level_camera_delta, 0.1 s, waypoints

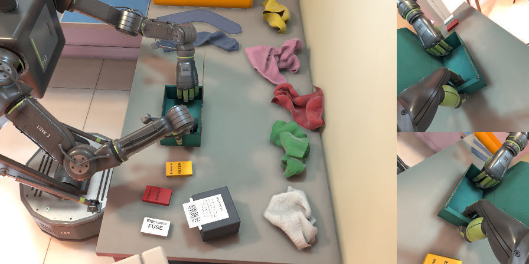R -56 1063 778, -1 99 -14, 9 14 99, 4, tips 15 39 122, 22 57 123, 4 59 123, -13 59 121, -28 61 110. L -52 1062 990, 0 99 14, -5 -14 99, 6, tips 16 -40 124, 24 -57 125, 5 -64 123, -13 -61 121, -27 -62 109. Base. Camera 1853, 0 79 61, 100 0 0

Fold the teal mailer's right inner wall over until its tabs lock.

R496502502500502499496t504529485i499488495m500496498r501498499l501501500 L495502499501502500494t502470485i496517493m500500500r500503499l500499500 B500500500
